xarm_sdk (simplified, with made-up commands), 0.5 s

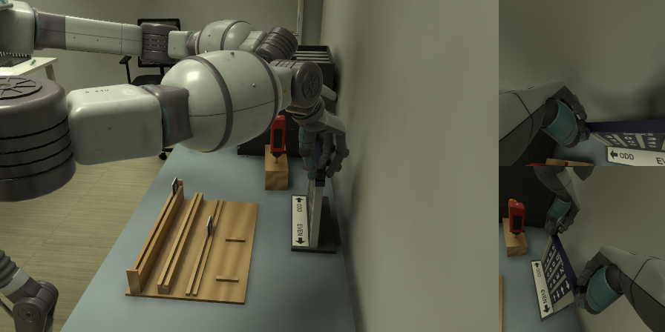R 898 66 1010, 0 0 -100, 75 66 0, 17, tips 21 39 153, 30 76 154, 6 77 154. L 904 281 1010, 0 2 -100, -89 -45 -1, 17, tips 22 -40 153, 30 -76 154, 6 -78 154. Base. Camera 808 -720 1433, -7 88 -47, 100 8 0
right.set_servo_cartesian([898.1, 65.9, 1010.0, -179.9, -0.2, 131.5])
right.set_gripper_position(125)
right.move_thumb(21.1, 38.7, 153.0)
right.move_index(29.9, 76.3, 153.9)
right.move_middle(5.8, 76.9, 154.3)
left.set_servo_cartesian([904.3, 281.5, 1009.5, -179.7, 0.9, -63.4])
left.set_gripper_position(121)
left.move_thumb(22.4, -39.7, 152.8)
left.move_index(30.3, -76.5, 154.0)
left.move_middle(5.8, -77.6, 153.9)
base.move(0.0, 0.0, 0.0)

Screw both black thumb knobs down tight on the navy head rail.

right.set_servo_cartesian([900.8, 68.5, 1011.5, -179.9, -0.1, 91.2])
right.set_gripper_position(19)
right.move_thumb(23.2, 47.6, 151.1)
right.move_index(29.7, 72.4, 153.0)
right.move_middle(6.2, 72.8, 153.2)
left.set_servo_cartesian([902.4, 283.9, 1009.6, -179.9, 0.6, -103.8])
left.set_gripper_position(15)
left.move_thumb(21.6, -48.6, 151.1)
left.move_index(30.0, -71.9, 152.5)
left.move_middle(6.0, -75.4, 153.2)
base.move(0.1, 0.0, 0.0)
